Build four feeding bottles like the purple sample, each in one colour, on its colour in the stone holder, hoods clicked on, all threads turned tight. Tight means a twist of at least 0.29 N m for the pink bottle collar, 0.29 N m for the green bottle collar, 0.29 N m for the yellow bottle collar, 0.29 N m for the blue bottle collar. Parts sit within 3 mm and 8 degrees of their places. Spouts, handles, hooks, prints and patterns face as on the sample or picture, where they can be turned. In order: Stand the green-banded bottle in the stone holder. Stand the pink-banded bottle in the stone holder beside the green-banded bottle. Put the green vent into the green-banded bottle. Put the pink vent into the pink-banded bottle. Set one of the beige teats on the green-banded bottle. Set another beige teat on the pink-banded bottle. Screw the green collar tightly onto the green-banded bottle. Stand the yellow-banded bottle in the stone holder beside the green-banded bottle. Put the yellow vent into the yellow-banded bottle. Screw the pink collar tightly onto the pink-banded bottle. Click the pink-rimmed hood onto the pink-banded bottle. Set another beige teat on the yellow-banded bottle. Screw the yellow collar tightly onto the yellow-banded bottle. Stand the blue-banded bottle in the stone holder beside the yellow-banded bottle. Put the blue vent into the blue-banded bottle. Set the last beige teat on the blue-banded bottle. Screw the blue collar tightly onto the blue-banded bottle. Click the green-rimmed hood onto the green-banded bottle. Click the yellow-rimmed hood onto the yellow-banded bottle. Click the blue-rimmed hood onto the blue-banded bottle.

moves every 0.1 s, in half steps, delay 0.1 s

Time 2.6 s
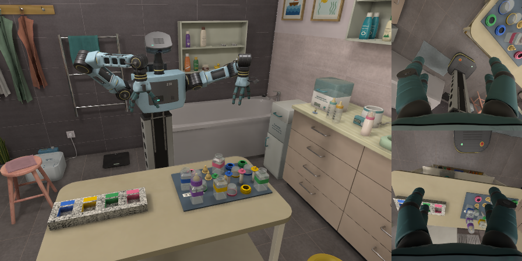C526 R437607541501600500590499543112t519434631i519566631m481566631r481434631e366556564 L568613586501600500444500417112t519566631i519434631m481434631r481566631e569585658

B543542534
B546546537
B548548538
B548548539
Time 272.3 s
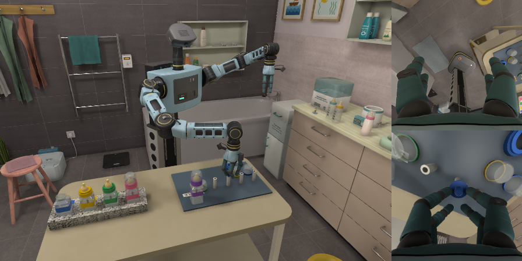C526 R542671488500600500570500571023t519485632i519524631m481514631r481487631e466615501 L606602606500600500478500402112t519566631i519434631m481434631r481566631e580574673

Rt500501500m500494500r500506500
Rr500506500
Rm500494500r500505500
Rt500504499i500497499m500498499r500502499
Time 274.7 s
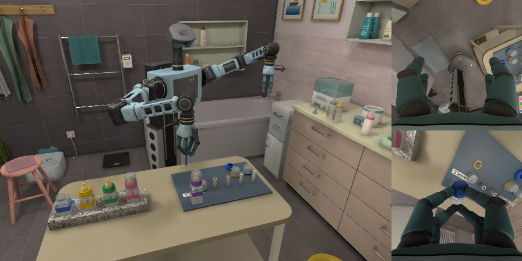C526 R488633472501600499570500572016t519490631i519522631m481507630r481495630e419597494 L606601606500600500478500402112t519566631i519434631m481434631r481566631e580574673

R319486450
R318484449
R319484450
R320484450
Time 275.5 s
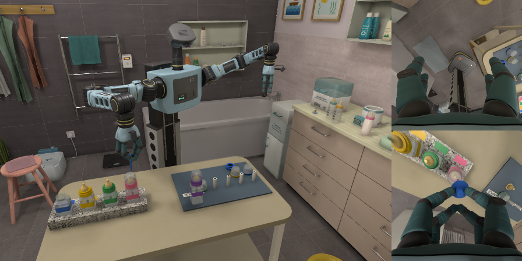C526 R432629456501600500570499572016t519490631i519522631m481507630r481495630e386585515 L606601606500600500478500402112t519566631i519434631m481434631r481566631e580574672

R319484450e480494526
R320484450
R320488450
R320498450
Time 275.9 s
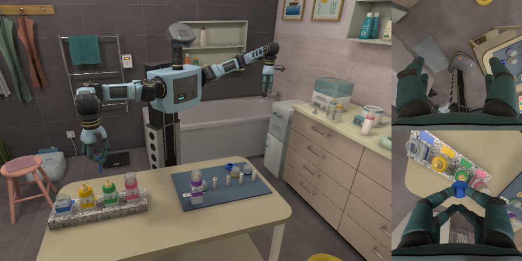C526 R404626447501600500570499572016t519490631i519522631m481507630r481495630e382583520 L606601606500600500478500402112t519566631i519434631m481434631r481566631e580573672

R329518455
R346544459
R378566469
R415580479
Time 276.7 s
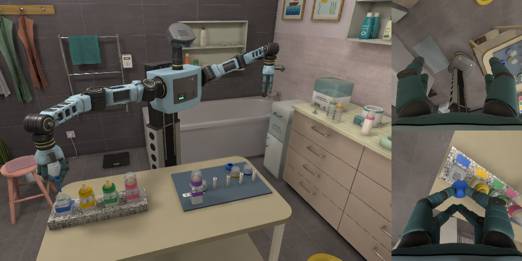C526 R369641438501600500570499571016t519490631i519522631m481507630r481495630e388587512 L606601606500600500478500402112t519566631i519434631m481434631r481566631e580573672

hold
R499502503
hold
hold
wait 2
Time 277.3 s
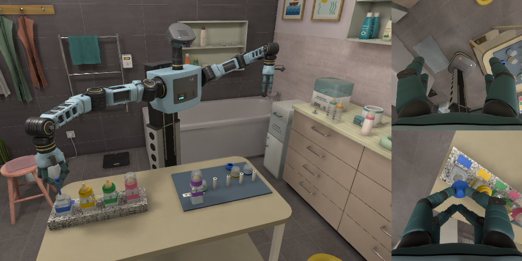C526 R369643438500600500570500571016t519490631i519522631m481507630r481495630e388587512 L606601606500600500478500402112t519566631i519434631m481434631r481566631e580573672

R503498503
R504498505
hold
hold
hold
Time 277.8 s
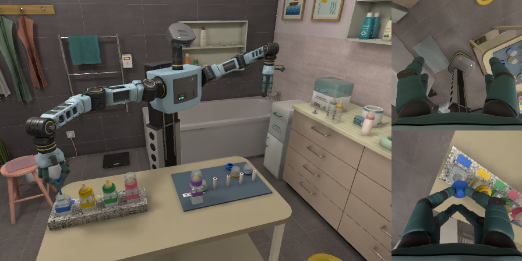C526 R369643438500600500570500572016t519490631i519522631m481507630r481495630e388587512 L606601606500600500478500402112t519566631i519434631m481434631r481566631e580573672

hold
R497510503
R494524502
R494548502501500502500
R496566502
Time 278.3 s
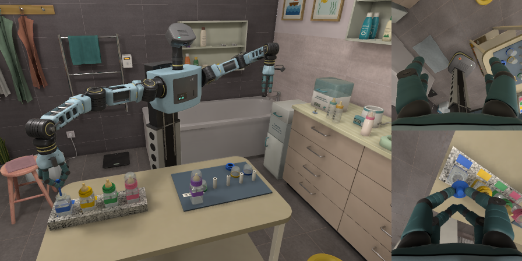C526 R369646438500600500570500571016t519490631i519522631m481507630r481495630e388587512 L606601606500600500478500402112t519566631i519434631m481434631r481566631e580573672

R499570503
R499564503
R499548503
R500532504
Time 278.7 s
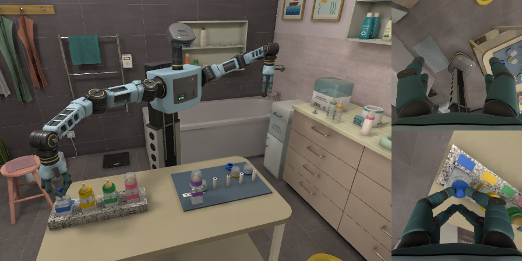C526 R368657438500600500570500571016t519490631i519522631m481507630r481495630e389589511 L606601606500600500478500402112t519566631i519434631m481434631r481566631e580573672

R502518504
hold
hold
hold
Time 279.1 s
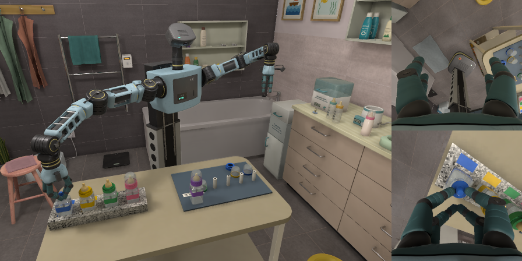C526 R369660438499600500570500571016t519490631i519522631m481507630r481495630e390590510 L606601606500600500478500402112t519566631i519434631m481434631r481566631e580573672

R499498503
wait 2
R499496503t499507497i500488496m500492495r500508495
R501494502t499498499i500495498m500503499r500496499
R501492502t500488501i500502500m500515501r500483501
R502488504t500485500i500505500m500519501r500479501
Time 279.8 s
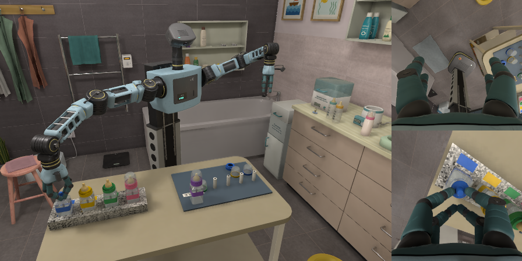C526 R368660438499600500570500571017t519489631i519522631m481507630r481494630e390590510 L606601606500600500478500402112t519566631i519434631m481434631r481566631e580573672

R502482504t500487501r500483501
R502474504500498500500
R504460505500496500500t500498500m500504500
R512446508500494500500
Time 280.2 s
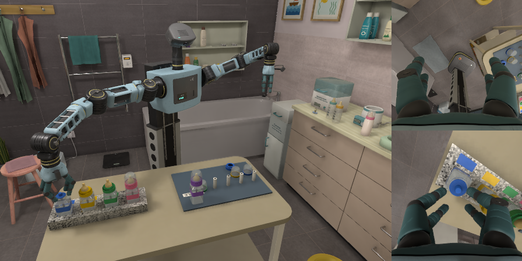C526 R369658438499600500570500572036t519474631i519526631m481525631r481475631e389589511 L606601606500600500478500402112t519566631i519434631m481434631r481566631e580573672

R529432516500488500500e473480533
R548422527499480498500
R579426543499466498500
R607438557500454500500
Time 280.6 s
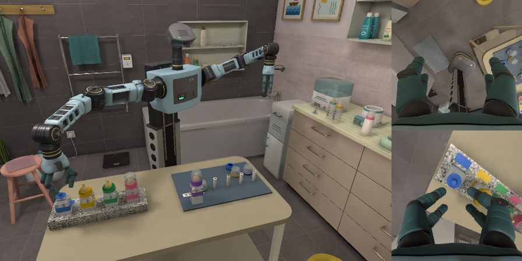C526 R372648439499600500566500575036t519474631i519526631m481526631r481474631e386586515 L606601606500600500478500402112t519566631i519434631m481434631r481566631e580574672

R633462570500442500500
R650482578502436499500e471482549
R661500584501432497500
R664508585503430497500
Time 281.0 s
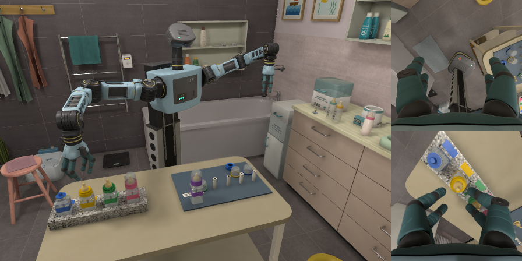C526 R391641448498600499543501590037t519474631i519526631m481526631r481474631e380581524 L606601606500600500478500402112t519566631i519434631m481434631r481566631e580573672

R665512587503428497500
R664512585504428498500
R664512585504428498500e513510475
R666514584503430497500e520520461
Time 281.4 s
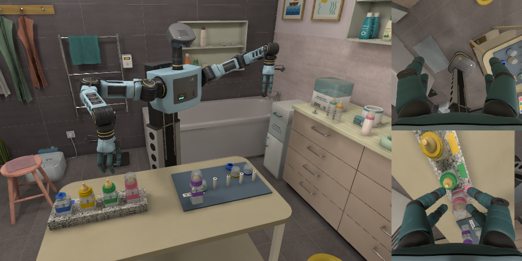C526 R417642461499600499506501600037t519474631i519526631m481526631r481474631e378580527 L606601606500600500478500402112t519566631i519434631m481434631r481566631e580573672

R666514586503430497500e528526449
R666514584501430497500e542532435
R664514585501428497500
R664514585501428497500
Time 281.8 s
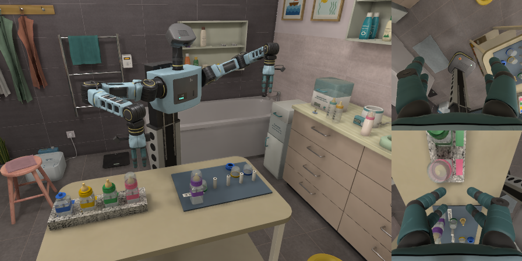C526 R443644473499600499469500595037t519474631i519526631m481526631r481474631e382583520 L606601606500600500478500402112t519566631i519434631m481434631r481566631e580574672

R665514587504428498500
R666514584502430499500
R664520585501430497500
R660532582501432497500e639564424
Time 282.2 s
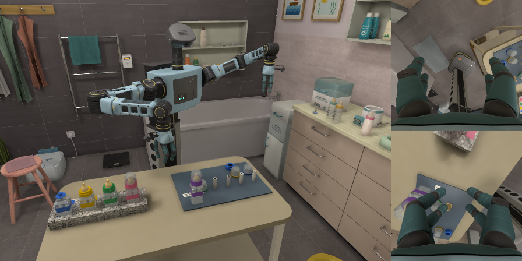C526 R468646486499600499435500576037t519474631i519526631m481526631r481474631e395591506 L606601606500600500478500402112t519566631i519434631m481434631r481566631e580574672

R647560577501436497500
R631588569501444497500
R601616555501456497500
R572630541501468497500
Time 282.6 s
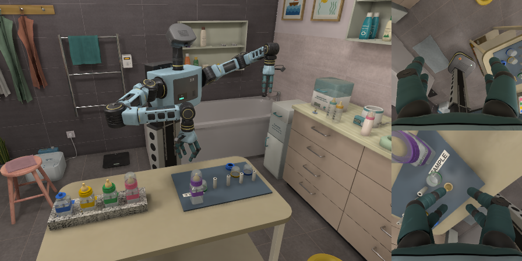C526 R493654497499600500413499549037t519474631i519526631m481526631r481474631e416602495 L606602606500600500478500402112t519566631i519434631m481434631r481566631e580574672

R541626526501480497500
R521612515499488498500
R508586508499494498500
R502562506
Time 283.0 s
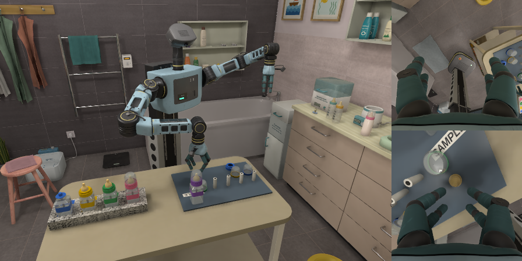C526 R502673502499600500407499536037t519474631i519526631m481526631r481474631e427611494 L606602606500600500478500402112t519566631i519434631m481434631r481566631e580574673

R499538503
hold
R498508501
hold
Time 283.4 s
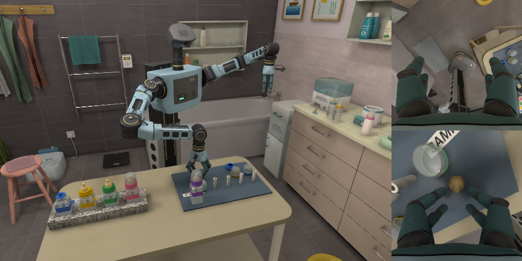C526 R503681503500600500406500534037t519474631i519526631m481526631r481474631e428613495 L606602606500600500478500402112t519566631i519434631m481434631r481566631e580574673

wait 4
R496500500
hold
hold
hold
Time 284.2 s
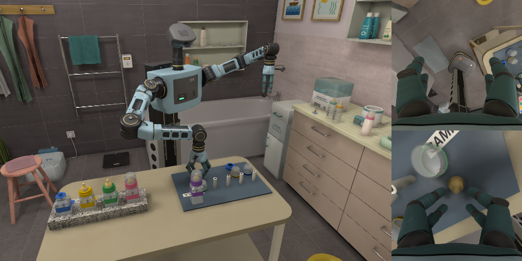C526 R503682503500600500406500535037t519474631i519526631m481526631r481474631e428614495 L606602606500600500478500402112t519566631i519434631m481434631r481566631e580574673

hold
R499506498
R499514498
R500522500
R498526501
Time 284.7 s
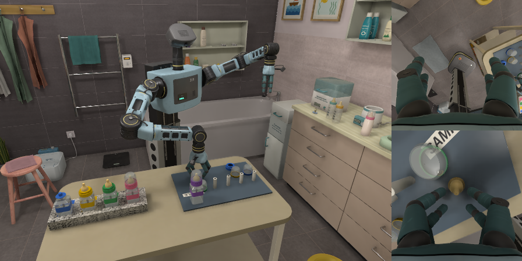C526 R503683503500600500406500535037t519474631i519526631m481526631r481474631e428614495 L606602606500600500478500402112t519566631i519434631m481434631r481566631e580574673

R498524501
R498520501
hold
hold
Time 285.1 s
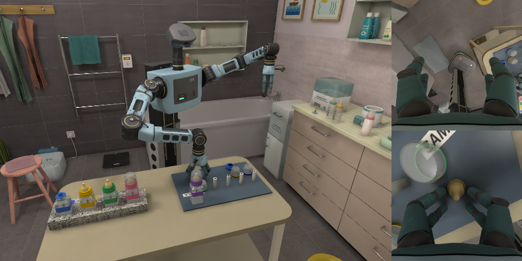C526 R503687502500600500406500535037t519474631i519526631m481526631r481474631e428615496 L606602606500600500478500402112t519566631i519434631m481434631r481566631e580574673

hold
hold
Rt500505500i500496500m500495500r500505500
hold
Rt500505500i500496500
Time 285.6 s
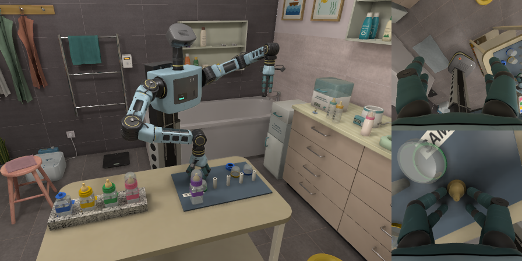C526 R503687503500600500406500535033t519476631i519525631m481524631r481476631e428616496 L606602606500600500478500402112t519566631i519434631m481434631r481566631e580574673

Rt500505500i500496500m500496500r500505500
Rt500505500i500496500m500496500r500505500
Rt500505500i500496500m500496500
Rt500499500i500501500m500496500r500505500
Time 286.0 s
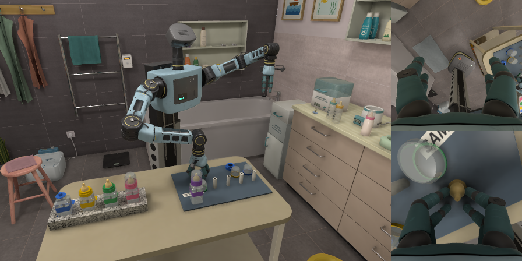C526 R503687503500600500406500535024t519481631i519521631m481519631r481481631e428615496 L606602606500600500478500402112t519566631i519434631m481434631r481566631e580574673

Rt500499500m500496500r500505500
R498500501m500496500
Rm500496500r500505500
Rm500496500r500505500
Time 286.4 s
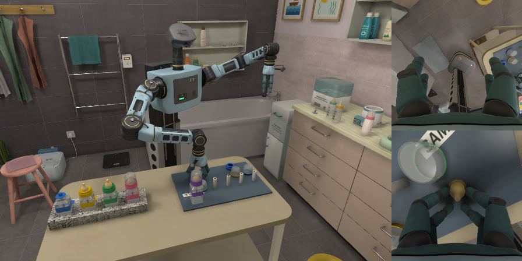C526 R503687503500600500406500535026t519481631i519522631m481515631r481486631e428615496 L606602606500600500478500402112t519566631i519434631m481434631r481566631e580574673

Rm500496500
Rm500501500r500505500
Rr500505500
Rr500505500
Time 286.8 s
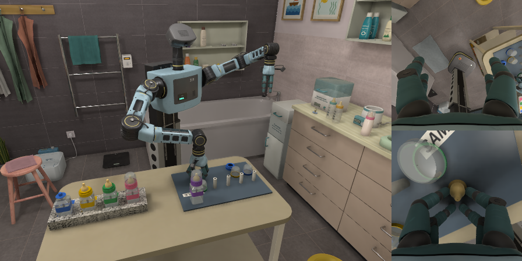C526 R503687503500600500406500535026t519481631i519522631m481512631r481491631e428616496 L606602606500600500478500402112t519566631i519434631m481434631r481566631e580574673

Rt500503499i500497499m500497499r500502499
Rt500506498i500492498m500491497r500505497
Rt500505500i500496500m500496500r500501500
Rt500499500i500501500m500497501
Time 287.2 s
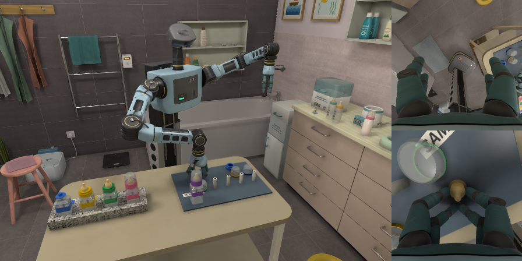C526 R503687503500600500406500535023t519482631i519521631m481510630r481496630e428616496 L606602606500600500478500402112t519566631i519434631m481434631r481566631e580574673

Rt500499500m500498501
Rm500496501
Rm500495500
Rt500503499i500496499m500496498r500505498
Rt500507498i500490497m500492495r500510495
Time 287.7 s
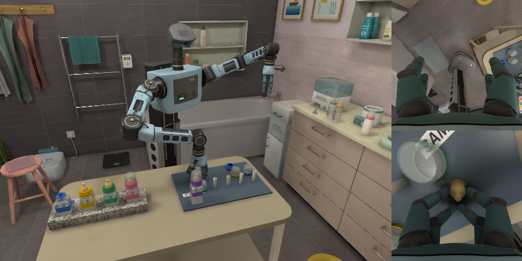C526 R503687503500600500406500535025t519481631i519523631m481508632r481494631e428616496 L606602606500600500478500402112t519566631i519434631m481434631r481566631e580574673

R498498501t500509497i500486496m500488493r500514493
R498490501
R498480501
R497462499
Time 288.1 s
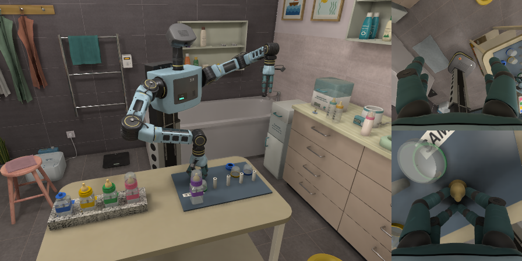C526 R503687503500600500406500535021t519483630i519520630m481507631r481496631e428615496 L606602606500600500478500402112t519566631i519434631m481434631r481566631e580574673

R496444500
R490418498
R482396494
R467372488502502499500
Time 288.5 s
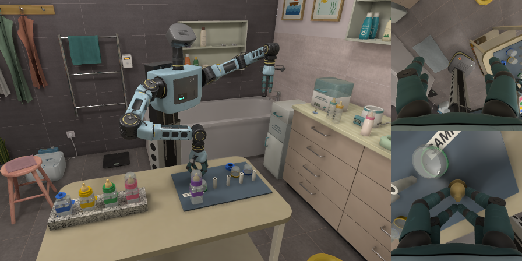C526 R502679502500600500406500535021t519483630i519520630m481507631r481496630e427613495 L606602606500600500478500402112t519566631i519434631m481434631r481566631e580574673

R448358479
R419362467
R393378456501502502500
R366410446
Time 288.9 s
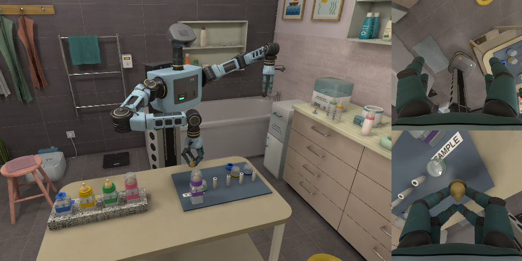C526 R496659499501600500406501535021t519483630i519520630m481507631r481496630e419604495 L606602606500600500478500402112t519566631i519434631m481434631r481566631e580574673

R350440437501504502500
R339464433
R335478433501504502500
R334484431501504502500e397440595
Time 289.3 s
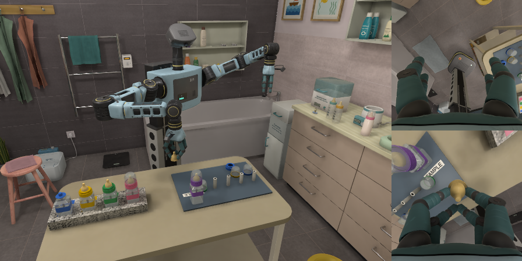C526 R474647490501600500407501537021t519483630i519520630m481507631r481496630e398593503 L606601606500600500478500402112t519566631i519434631m481434631r481566631e580574673

R334488431
R334488431498504501500
R332488432498504501500
R332488432498504501500
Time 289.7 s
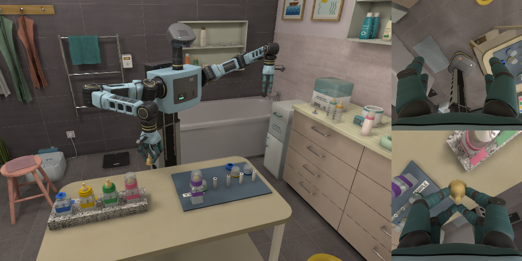C526 R448645479501600501408500538021t519483630i519520630m481507631r481496630e383584519 L606601606500600500478500402112t519566631i519434631m481434631r481566631e580573673

R332488432499504503500e470482558
R334488431499504503500e479492543
R334488431499504503500e486496530
R334488431499504503500e493502514
